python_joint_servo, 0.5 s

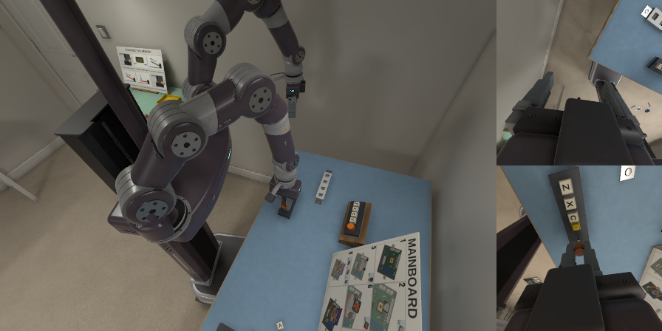R joints -42 46 25 97 -10 15 -23, 328 36 70, -2 -8 -100, 97 -26 0, 19. L joints 42 20 29 103 0 29 -42, 327 428 206, 0 0 -100, 0 -100 0, 94. Torso joints 852. Base. Camera 383 -417 805, -23 63 -74, 97 19 -13
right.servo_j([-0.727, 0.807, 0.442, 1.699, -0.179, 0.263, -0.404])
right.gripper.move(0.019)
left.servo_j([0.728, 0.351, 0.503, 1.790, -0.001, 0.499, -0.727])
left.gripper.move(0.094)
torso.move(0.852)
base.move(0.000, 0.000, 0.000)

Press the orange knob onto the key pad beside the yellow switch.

right.servo_j([-0.731, 0.868, 0.458, 1.652, -0.198, 0.226, -0.388])
right.gripper.move(0.000)
